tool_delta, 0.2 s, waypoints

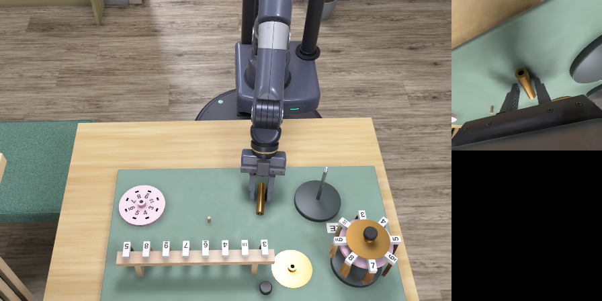R 91 1113 689, -4 87 -49, 100 0 -9, 33. Base. Camera 1144, 0 80 60, 100 0 0

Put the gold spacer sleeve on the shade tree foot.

R500500500500500500482 B500500500
